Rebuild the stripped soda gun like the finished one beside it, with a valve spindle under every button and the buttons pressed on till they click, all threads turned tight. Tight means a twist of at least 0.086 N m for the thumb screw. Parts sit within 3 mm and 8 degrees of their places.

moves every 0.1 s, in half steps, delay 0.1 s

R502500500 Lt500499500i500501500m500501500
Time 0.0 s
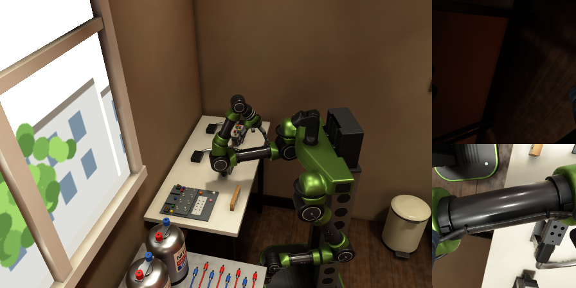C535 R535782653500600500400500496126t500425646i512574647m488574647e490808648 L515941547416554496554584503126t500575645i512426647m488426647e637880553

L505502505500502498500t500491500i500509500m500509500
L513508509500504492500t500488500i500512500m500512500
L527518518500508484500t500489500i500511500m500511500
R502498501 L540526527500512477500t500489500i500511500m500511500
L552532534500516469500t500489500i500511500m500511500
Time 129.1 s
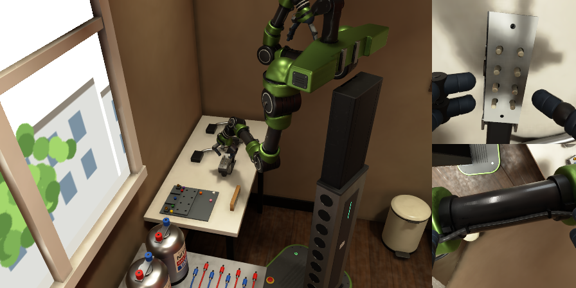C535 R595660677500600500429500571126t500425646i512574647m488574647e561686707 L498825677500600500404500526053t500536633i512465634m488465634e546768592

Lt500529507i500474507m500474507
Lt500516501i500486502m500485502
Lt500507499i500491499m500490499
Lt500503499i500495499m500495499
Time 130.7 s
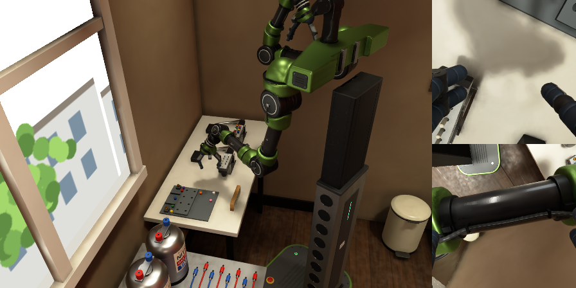C535 R594660677500600500429500571126t500425646i512574647m488574647e561686707 L474824655502600500400502492070t500545646i512458647m488457647e542769586

L403504405500458498500t500488500i500512500m500512500
L403508405500458500500t500488500i500512500m500512500
L404510407500458500500t500487500i500512500m500513500
L404516407500458500500t500496500i500501500m500502500
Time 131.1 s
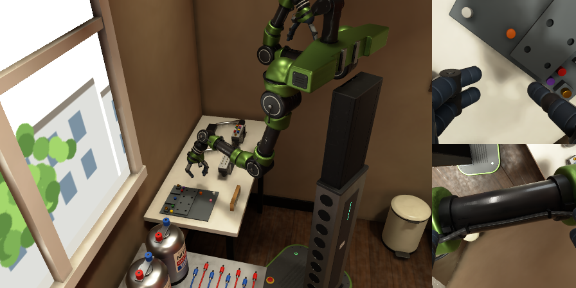C535 R594660677500600500429500571126t500425646i512574647m488574647e561686707 L458825639503600501405504468042t500530646i512472647m488471647e537768585

L404518407500460500500t500495499i500504499m500504499
L406524406500460500500t500496500i500504500m500504500
L406526408500460500500t500496499i500503499m500504499
L408528408500458500500t500494498i500505499m500505499
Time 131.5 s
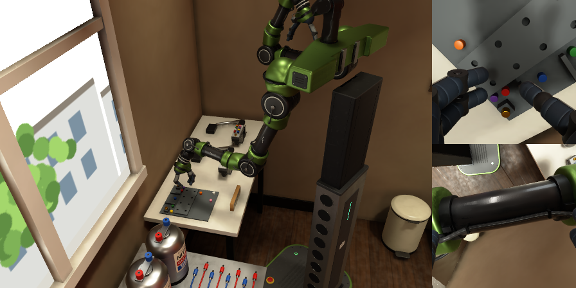C535 R594660677500600500429500571126t500425646i512574647m488574647e561686707 L444828626504600502414504450030t500524645i512477646m488477647e529766585

L408528408502458500500t500499500i500501500m500501500
L414528413502460500500t500496499i500503499m500503499
L422526421500464500500t500500501i500501501m500501501
L439526437500472500500t500499500i500501500m500502500
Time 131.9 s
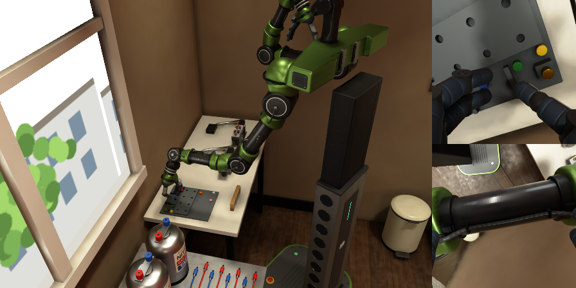C535 R594660677500600500429500571126t500425646i512574647m488574647e561686707 L427834609504600504430506429021t500519645i512481646m488481646e516761585

L461530458500480500500t500501501i500500501m500500501
L481528476500486500500
hold
hold
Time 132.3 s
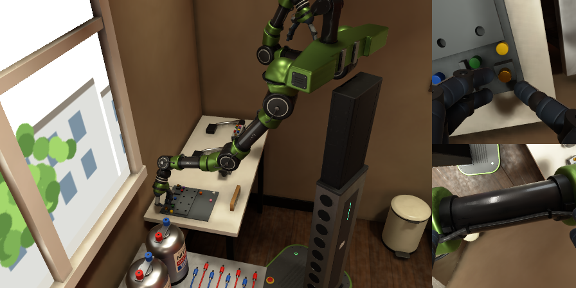C535 R594660677500600500429500571126t500425646i512574647m488574647e561686707 L419838601504600505440507420020t500519645i512482646m488482647e505755585

hold
hold
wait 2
L502498500
hold
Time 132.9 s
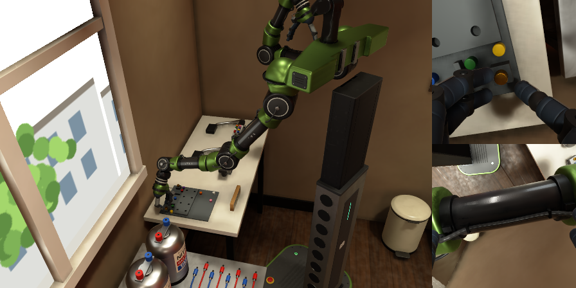C535 R594660677500600500429500571126t500425646i512574647m488574647e561686706 L418840600504600505442506419020t500519645i512482647m488482647e504755585

hold
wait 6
L504506501
L504516501
L504522501
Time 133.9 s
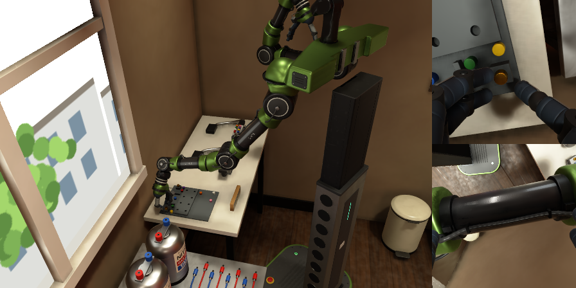C535 R594660677500600500429500571126t500425646i512574647m488574647e561686706 L418840600504600505442506419020t500519645i512482647m488482647e504754585

L504522499
L504514499
hold
hold
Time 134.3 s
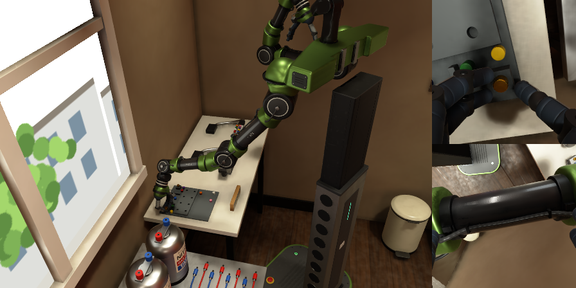C535 R594660677500600500429500571126t500425646i512574647m488574647e561686707 L418844600504600505442506419020t500519645i512482647m488482647e502753586

Lt500496500i500504500m500505500
Lt500495500i500505500m500506500
Lt500495500i500505500m500506500
Lt500495500i500505500m500506500
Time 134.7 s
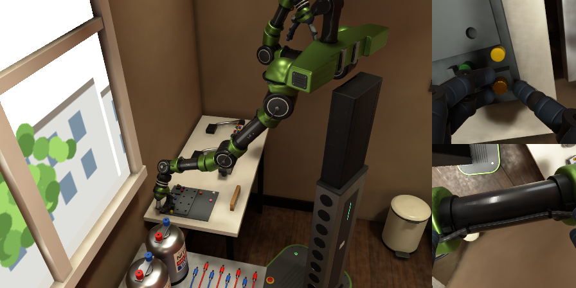C535 R594660677500600500429500571126t500425646i512574647m488574647e561686706 L418845600504600505442506419015t500516646i512484647m488485647e502753586

Lt500495500i500505500m500506500
Lt500495500i500505500m500506500
Lt500499499i500501499m500502499
Lt500496498i500504498m500504498
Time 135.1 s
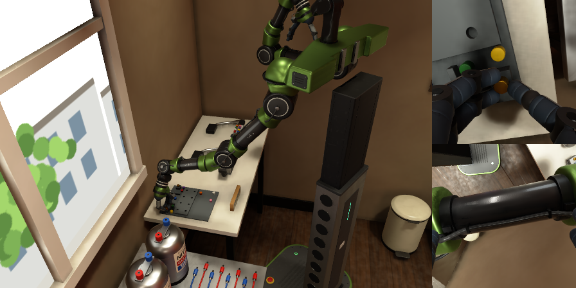C535 R594660677500600500429500571126t500425646i512574647m488574647e561686707 L418844600504600505442506419006t500512646i512488647m488490648e502753586

L502496500t500493496i500505497m500505497
L502484500t500493497
L502468500i500505498m500505498
L507454504500494500500
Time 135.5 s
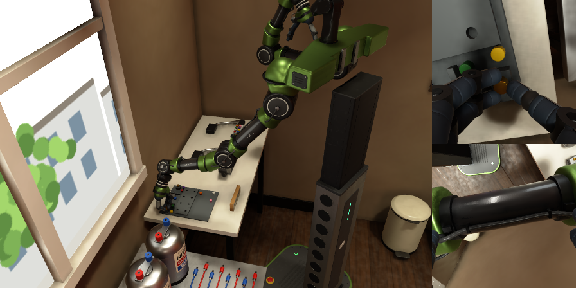C535 R594660677500600500429500571126t500425646i512574647m488574647e561686707 L418844600504600505442506419004t500511645i512489646m488491647e502753586

L516440513500484500500
L530432529500472500500
L547428548500462500500
L561428561500456500500
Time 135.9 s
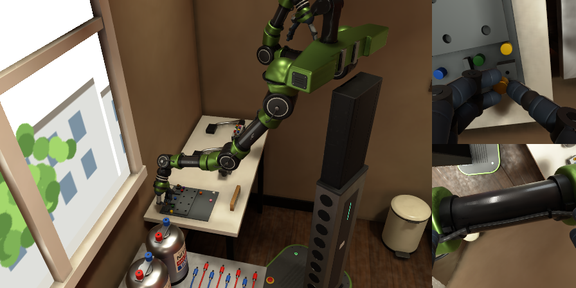C535 R594660677500600500429500571126t500425646i512574647m488574647e561686706 L419837601503600505446506416004t500511645i512489646m488491647e506756586

L569432569500452502500
L572444572503452505500
L575458574507454511500
L575474574512456515500
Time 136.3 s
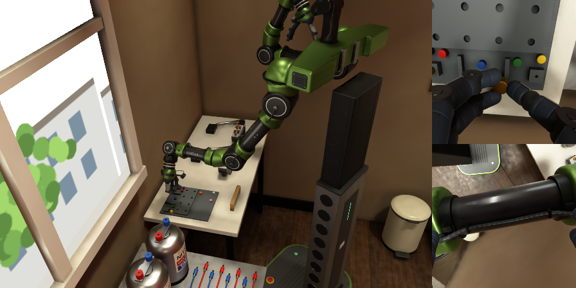C535 R594660677500600500429500571126t500425646i512574647m488574647e561686706 L430825613500600506472506404004t500511645i512489646m488491647e513759589

L576486571515458519500
L574492570520458520500
L574496570521460519500
L571498569525460516500
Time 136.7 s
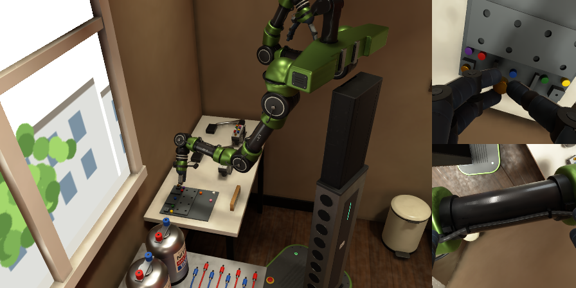C535 R594660677500600500429500571126t500425646i512574647m488574647e561686706 L441822625487598512495512401004t500511645i512489646m488491647e523763589

L571500569528462513500
L571500569530462511500
L571500569531462509500
L572500570532462504500
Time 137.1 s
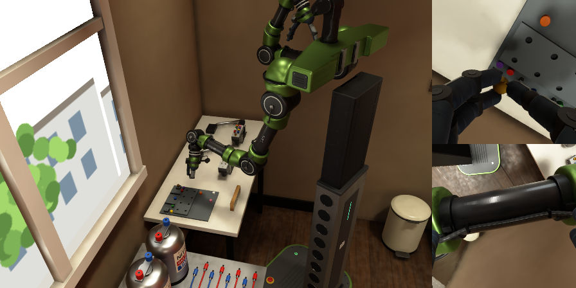C535 R594660677500600500429500571126t500425646i512574647m488574647e561686706 L452822637474594522516527405004t500511645i512489646m488491647e532767587

L574500572533462500500
L575500574531462492500
L575498576528460487500
L576498578526460481500
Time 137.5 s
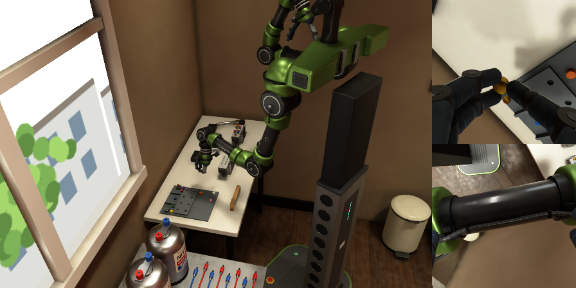C535 R594660677500600500429500571126t500425646i512574647m488574647e561686706 L464822650467589532535543417004t500511645i512489646m488491647e538768586

L576498580523460478500
L576498580521462476500
L576498580518462475500
L576498578514462474500
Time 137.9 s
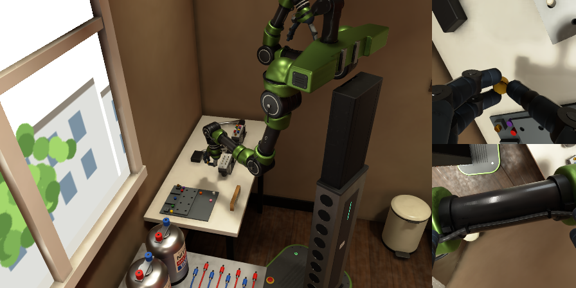C535 R594660677500600500429500571126t500425646i512574647m488574647e561686706 L476822663468588537557548434004t500511645i512489646m488491647e539768588

L574498578509462471500
L573498576502462468500
L569496575496462468500
L565496570492464469500
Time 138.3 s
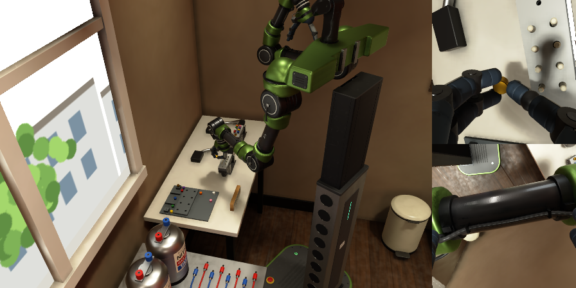C535 R595660677500600500429500571126t500425646i512574647m488574647e561686706 L488822677474590536577541452004t500511645i512489646m488491647e538766594

L560496565489466474500
L548498550484472477500
L534498537479480481500
L520502524473488482500
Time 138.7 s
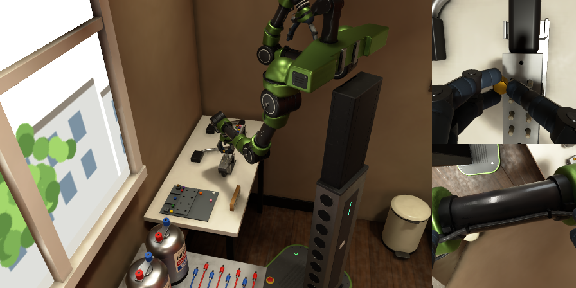C535 R594661677500600500429500571126t500425646i512574647m488574647e561686706 L497822687482594527590527465004t500511645i512489646m488491647e535762604

L515504517469492483500
L509508510469496485500
L505506505475498490500
L502504501
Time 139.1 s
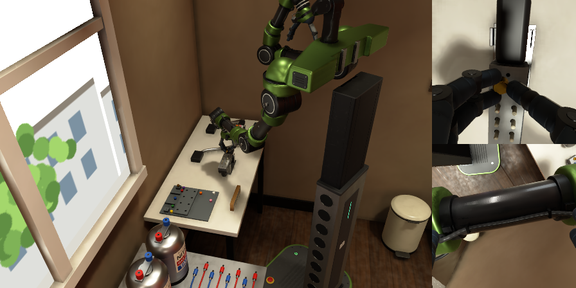C535 R595660677500600500429500571126t500425646i512574647m488574647e561686706 L501823691491599509595511469004t500511645i512489646m488491647e530755616

L501500498493500498500
hold
hold
hold
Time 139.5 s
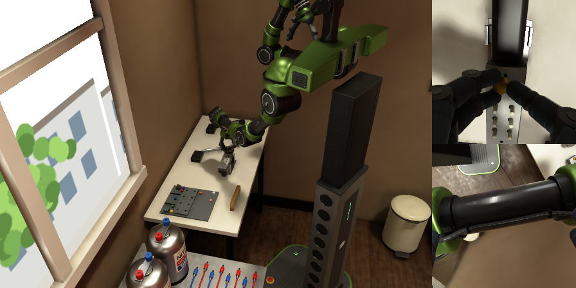C535 R595661677500600500429500571126t500425646i512574647m488574647e561685706 L501823692494600502595506469004t500511645i512489646m488491647e528751620

hold
hold
L501504498
L503510497
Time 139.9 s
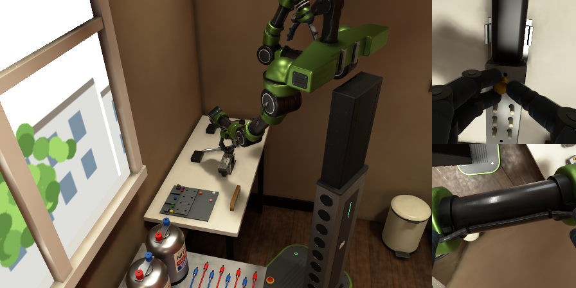C535 R595661677500600500429500571126t500425646i512574647m488574647e561686706 L501823691494600502595506469004t500511645i512489646m488491647e528751620

L503510497
L503508497
L501506498
hold
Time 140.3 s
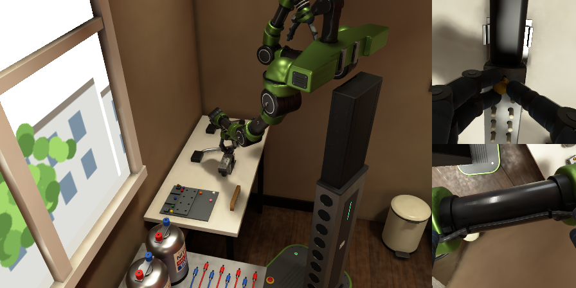C535 R595660677500600500429500571126t500425646i512574647m488574647e561686706 L502825691494600502595506469004t500511645i512489646m488491647e528751620

L501504498
L501504498
hold
hold
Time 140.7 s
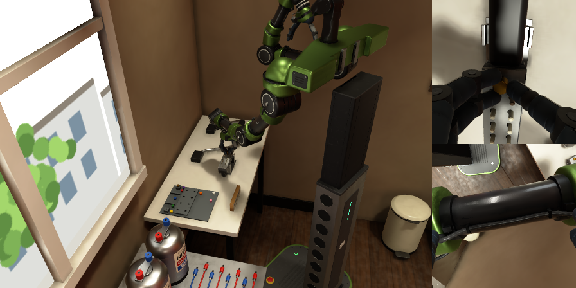C535 R595661677500600500429500571126t500425646i512574647m488574647e561686706 L502826691494600502595506469004t500511645i512489646m488491647e528751621

hold
hold
hold
L501498496
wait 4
L503498497
L503500497
L503502497
L501504498
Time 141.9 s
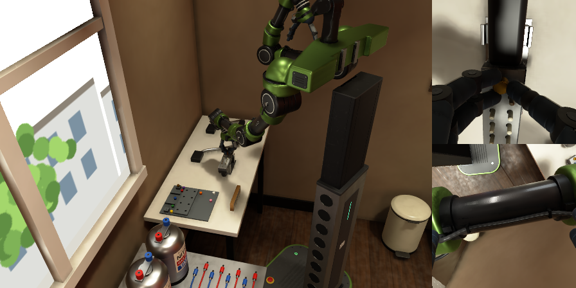C535 R595660677500600500429500571126t500425646i512574647m488574647e561686706 L502827691494600502595506469004t500511645i512489646m488491647e528751620

L501504498
L501502498
hold
hold
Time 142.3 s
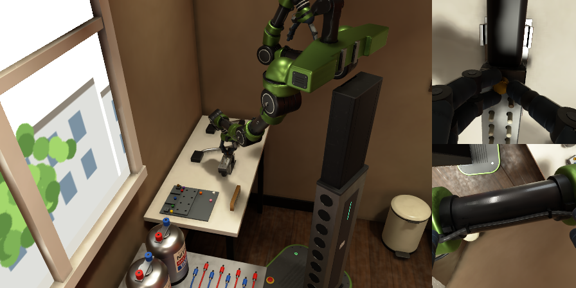C535 R595660677500600500429500571126t500425646i512574647m488574647e561686706 L502827691494600502595506469004t500511645i512489646m488491647e528751620

L503502497
L503504497
hold
L501502498t500496499i500504499m500503499
Lt500499500i500501500m500501500
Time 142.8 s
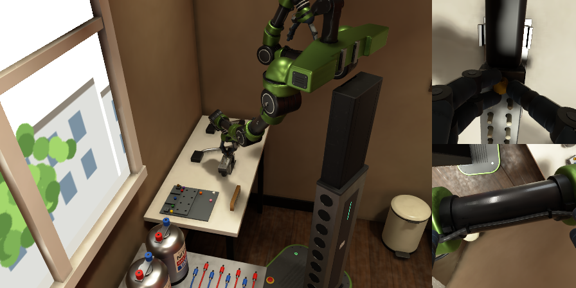C535 R595660677500600500429500571126t500425646i512574647m488574647e561686706 L502828691494600502595506469004t500511645i512489646m488491647e528751620

Lt500501500i500499500m500499500
Lt500502500i500498500m500498500
Lt500503500i500496500m500496500
Lt500504500i500496500m500495500
Li500496500
Li500498500
